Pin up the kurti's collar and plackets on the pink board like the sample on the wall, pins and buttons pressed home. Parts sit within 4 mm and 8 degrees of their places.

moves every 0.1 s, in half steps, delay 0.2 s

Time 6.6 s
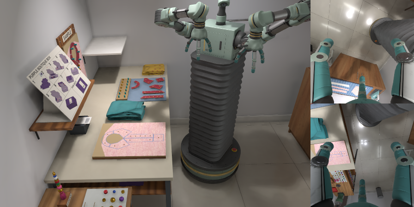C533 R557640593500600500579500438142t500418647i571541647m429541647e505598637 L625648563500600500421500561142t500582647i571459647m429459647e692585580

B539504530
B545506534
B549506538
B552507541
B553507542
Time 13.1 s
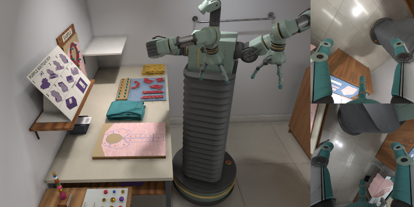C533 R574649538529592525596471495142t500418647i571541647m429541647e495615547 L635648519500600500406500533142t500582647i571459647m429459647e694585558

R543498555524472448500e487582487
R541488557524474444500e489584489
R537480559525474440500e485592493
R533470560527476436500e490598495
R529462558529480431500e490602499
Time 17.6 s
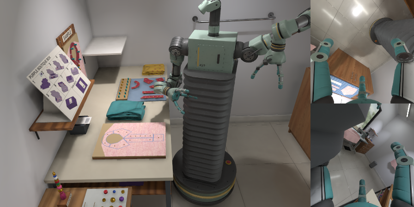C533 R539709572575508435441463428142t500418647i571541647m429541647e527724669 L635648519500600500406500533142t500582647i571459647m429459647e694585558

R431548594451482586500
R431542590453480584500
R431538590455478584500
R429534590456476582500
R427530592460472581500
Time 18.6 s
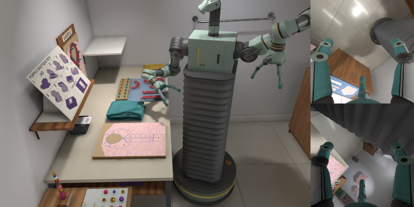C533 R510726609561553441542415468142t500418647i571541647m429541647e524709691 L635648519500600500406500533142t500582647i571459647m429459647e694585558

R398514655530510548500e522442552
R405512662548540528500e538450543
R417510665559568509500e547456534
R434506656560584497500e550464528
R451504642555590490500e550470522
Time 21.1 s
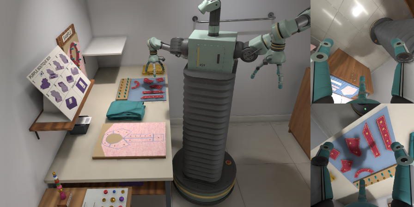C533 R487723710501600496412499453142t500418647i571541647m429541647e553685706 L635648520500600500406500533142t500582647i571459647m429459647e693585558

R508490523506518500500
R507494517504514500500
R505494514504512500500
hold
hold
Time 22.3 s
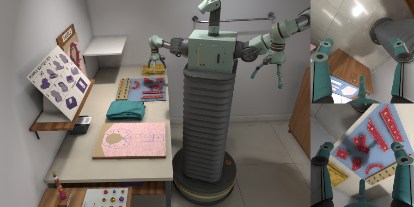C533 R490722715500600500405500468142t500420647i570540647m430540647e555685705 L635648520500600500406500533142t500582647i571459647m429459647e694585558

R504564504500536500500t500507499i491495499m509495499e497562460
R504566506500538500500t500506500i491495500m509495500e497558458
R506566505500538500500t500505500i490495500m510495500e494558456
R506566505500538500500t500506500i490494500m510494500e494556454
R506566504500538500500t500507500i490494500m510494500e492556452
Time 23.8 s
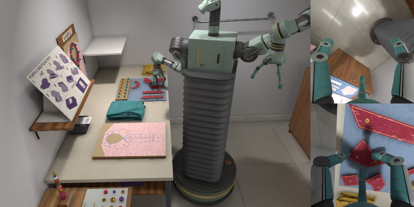C533 R492756717500600500403500526064t500456646i533519645m467519645e551712683 L635648519500600500406500533142t500582647i571459647m429459647e694585558

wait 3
R498498502
hold
hold
R498516500i499500500
R498532500e486522477
R498540500e484526471
R500534500t500504500i496498500m504498500e484522475
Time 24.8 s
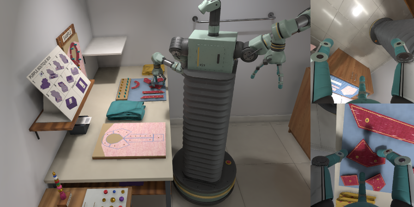C533 R492757717500600500403500526080t500452647i542524646m459524646e550713682 L635648519500600500406500533142t500582647i571459647m429459647e694585558

R500522500t500505500i496497500
Rt500505500i496497500m504497500
Rt500505500i496497500m504497500
Rt500503500m503498500
Rt500504499i495497499m505497499
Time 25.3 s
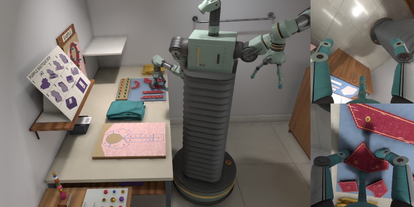C533 R492762717500600500403500526072t500456647i538522646m462522646e549716678 L635648519500600500406500533142t500582647i571459647m429459647e694585558

Rt500502500i498499500m502499500
Rt500504499i496498499m504498499
hold
R500490502
R500482502t500502500
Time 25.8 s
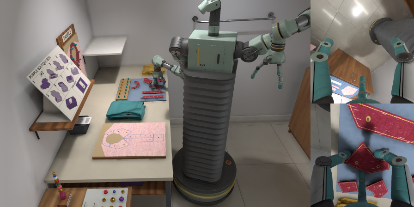C533 R492762717500600500403500526065t500460646i536520646m465520646e549716678 L635648519500600500406500533142t500582647i571459647m429459647e694585558

R500480502m504498500
hold
hold
R498498500
hold
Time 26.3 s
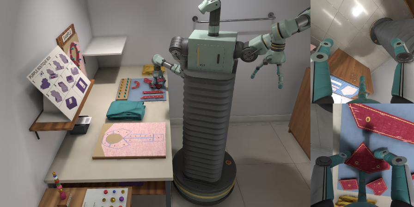C533 R492760717500600500403500526065t500460647i535520646m465520646e549715680 L635648519500600500406500533142t500582647i571459647m429459647e694585558

hold
R496482496
R489464489
R476446470e503472534
R458438449498502500500e502456552
R437436421498504500500e492444569
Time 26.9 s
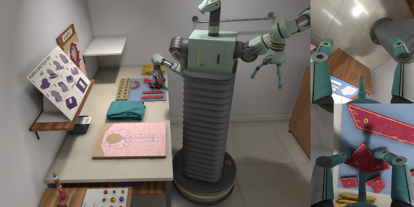C533 R491756716500600501403500526065t500460647i535520646m465520647e550713682 L635648519500600500406500533142t500582647i571459647m429459647e694585558

R422436400498506498500e472438578
R412438383498506498500e444440577
R406442373498508498500e417442571
R401448368e393448563
R401458364498508500500e373454548
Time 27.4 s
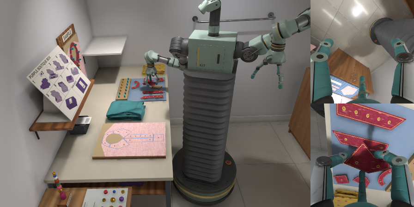C533 R476743697500600500404500529065t500460647i535520646m465520647e543702696 L635648519500600500406500533142t500582647i571459647m429459647e694585558

R402468359498508500500e358462532
R406476355498508500500e349470514
R414484350500508500500e345478494
R425492346500506500500e344484477
R437496339498506500500e348488462
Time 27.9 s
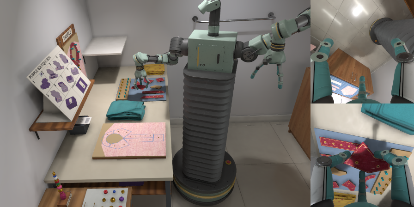C533 R457737669500600500406500534065t500460647i535520646m465520647e516694703 L635648519500600500406500533142t500582647i571459647m429459647e694585558

R448496334498506500500e349488448
R458496333498508500500e352488434
R466496330500508502500e355486421
R472496330500508502500e360486407
R476496329498508502500e365482394
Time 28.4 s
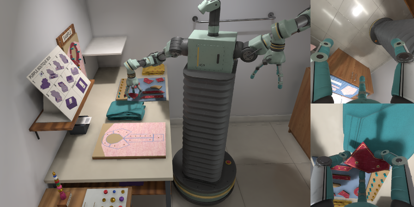C533 R446737636501600500408500538065t500460647i535520646m465520647e485691692 L635648519500600500406500533142t500582647i571459647m429459647e694585558

R476496331498506500500e372478382
R476496331498506500500e383476371
R477496335498506500500e397478364
R477496339498508500500e414484358
R478508345e440506356
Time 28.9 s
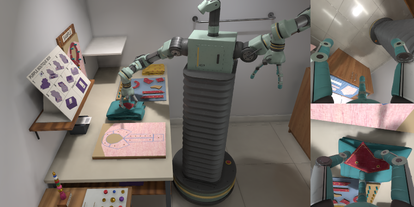C533 R441737602500600501409500542065t500460647i535520646m465520647e460687669 L635648519500600500406500533142t500582647i571459647m429459647e694585558

R478520349498506500500e468530352
R481538363498506500500e497554358
R484552381e518568370
R492558406498504500500
R497556432
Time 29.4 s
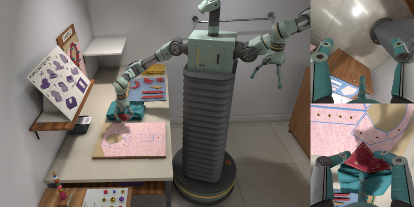C533 R436741576500600501412500547065t500460647i535520646m465520647e452689646 L635648519500600500406500533142t500582647i571459647m429459647e694585558

R501546458
R502532480
R502520494
R502510500
hold
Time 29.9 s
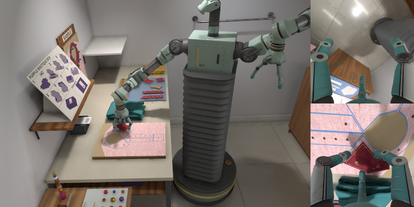C533 R435752565500600500412500548065t500460647i535520646m465520647e457699631 L635648519500600500406500533142t500582647i571459647m429459647e694585558

hold
hold
hold
Ri496499500m504499499
hold
R502496502
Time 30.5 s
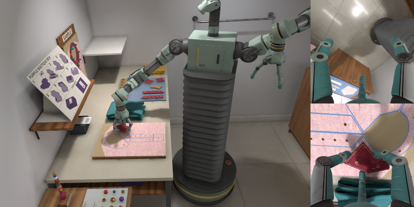C533 R435752564500600500412500548065t500460647i535520646m465520647e458700631 L635648519500600500406500533142t500582647i571459647m429459647e694585558

hold
hold
R502504500
R502512496
R500518494
R500518494
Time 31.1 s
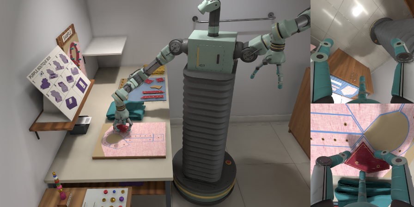C533 R436753564500600500412500548065t500460647i536521647m465520646e458700631 L635648519500600500406500533142t500582647i571459647m429459647e694585558

R500518496
R500518498
R502514500
R500508502
hold
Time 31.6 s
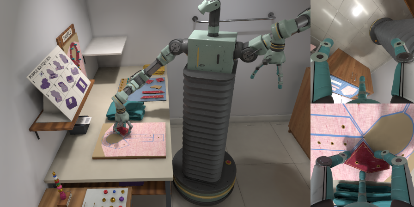C533 R435757563500600500412500548065t500460647i536521647m465520646e460702629 L635648519500600500406500533142t500582647i571459647m429459647e694585558

hold
hold
R502500500
Rm503499500
R502502500t500501500i499500500m501500500
Rt500499500i501500500m499500500
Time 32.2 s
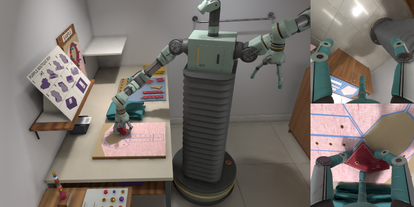C533 R435758563500600500412500548065t500460647i536521647m465521646e460703629 L635648519500600500406500533142t500582647i571459647m429459647e694585558

R500498502t500497500i502501500m498501500
Rt500496500i503502500m497502500
Rt500496500i504502500m497502500
Rt500497500i502501500
Rt500498500
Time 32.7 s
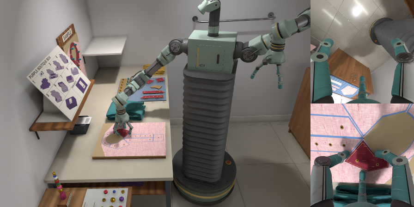C533 R435758563500600500412500548072t500456647i539522647m462522647e460703629 L635648519500600500406500533142t500582647i571459647m429459647e694585558

R502496502
R502486502m499500500e502502498
R502474504t500497500i502502500m497501500
R503456510500496502500
R504442524500490502500
R508426548500482500500m499501500
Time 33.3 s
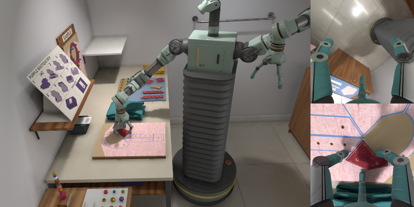C533 R435756563500600500412500547078t500452647i541524647m459523647e460702629 L635648519500600500406500533142t500582647i571459647m429459647e694585558

R512416573500474500500i501500500e464440579
R516416605500466498500e469430611
R521424631500460500500e483428634
R522446649500458498500e506444646
R525468657500456500500e534470646
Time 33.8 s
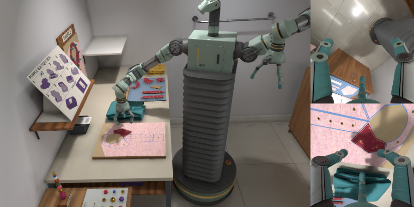C533 R437741578499600499405500531080t500452647i542524647m459524647e453691647 L635648519500600500406500533142t500582647i571459647m429459647e694585558

R525484663502456498500e564498641
R526492668502456500500e589516637
R526496674502456500500e609524632
R526498678502456500500e624526624
R527498680502454500500e633526612
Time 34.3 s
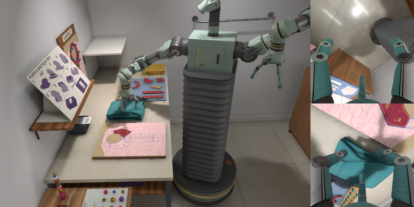C533 R442737606500600499400500505080t500452647i542524647m459524647e461689670 L635648519500600500406500533142t500582647i571459647m429459647e694585558

R527498680502454500500e640526597
R529500680502454502500e643524583
R532500678502456502500e646524567
R536500678502456500500e643522553
R540500675502456500500e635522535
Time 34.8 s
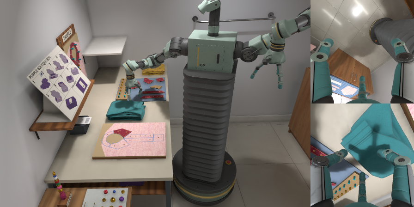C533 R447737644500600499404500470080t500452647i542524647m459524647e493695694 L635648519500600500406500533142t500582647i571459647m429459647e694585558

R542502675502454500500e626522522
R542506673502454500500e616514519
R542510673502454500500e601514508
R542514673502454500500e587510503
R542520671502454500500e570518492
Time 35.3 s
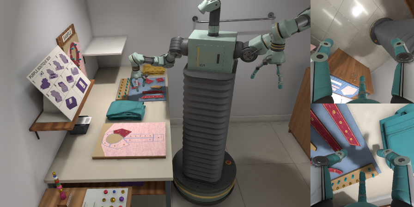C533 R455737678500600499418500443080t500452647i542524647m459524647e518699699 L635648519500600500406500533142t500582647i571459647m429459647e694585558

R542526669500454500500e554514492
R540532667500452500500e533520485
R540538667502452500500e512526477
R539542663502454502500e490530473
R539546657502456500500e472524476
